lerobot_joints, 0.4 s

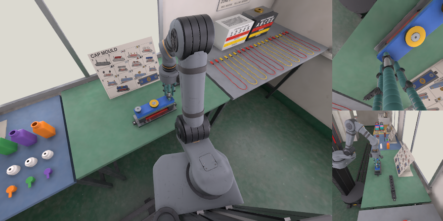R joints -14 6 17 118 -15 53 155, 514 73 129, -1 -2 -100, -34 94 -1, 33. Torso joints 723. Base. Head -8 57. Camera 10 159 744, 54 -7 -84, -13 -99 0
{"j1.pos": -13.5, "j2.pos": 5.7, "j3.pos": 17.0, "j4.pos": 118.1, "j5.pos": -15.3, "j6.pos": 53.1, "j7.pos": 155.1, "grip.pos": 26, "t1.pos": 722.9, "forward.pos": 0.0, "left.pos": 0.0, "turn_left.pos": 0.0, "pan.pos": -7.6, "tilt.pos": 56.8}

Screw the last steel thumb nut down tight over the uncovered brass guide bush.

{"j1.pos": -14.0, "j2.pos": 6.5, "j3.pos": 17.0, "j4.pos": 117.9, "j5.pos": -15.3, "j6.pos": 53.2, "j7.pos": 158.2, "grip.pos": 22, "t1.pos": 722.9, "forward.pos": 0.0, "left.pos": 0.0, "turn_left.pos": 0.0, "pan.pos": -7.7, "tilt.pos": 56.8}
